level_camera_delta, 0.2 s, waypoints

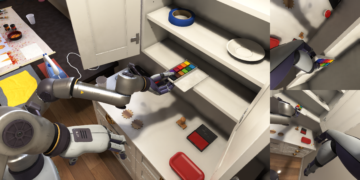R -104 513 228, 0 100 0, 94 0 35, 106, tips 16 -12 136, 28 115 137, 5 116 138, -18 116 134. L 167 647 648, 90 -15 41, -11 -99 -11, 11, tips 17 -36 137, 24 -64 138, 6 -63 138, -13 -62 134. Camera 1043, 0 75 66, 100 0 0

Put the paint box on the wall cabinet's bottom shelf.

L500500501500500500504t500502500i500497500m500497500r500497500
